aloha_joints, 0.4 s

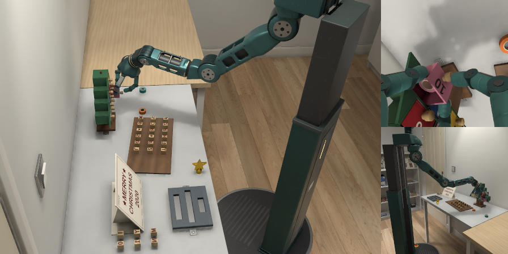R joints -19 40 59 -22 -49 -130, 688 201 120, 27 24 -93, -93 32 -18, 42, tips 0 -34 152, 16 9 148, -31 18 153. Torso joints 703. Base. Camera -426 1322 1228, 42 -64 -64, -81 -58 4
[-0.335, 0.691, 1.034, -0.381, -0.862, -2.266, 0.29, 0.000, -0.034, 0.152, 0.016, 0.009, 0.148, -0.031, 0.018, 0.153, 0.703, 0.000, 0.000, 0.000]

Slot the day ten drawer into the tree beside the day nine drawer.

[-0.341, 0.715, 0.996, -0.392, -0.859, -2.259, 0.18, 0.000, -0.025, 0.150, 0.016, 0.009, 0.148, -0.020, 0.011, 0.150, 0.703, 0.000, 0.000, 0.000]
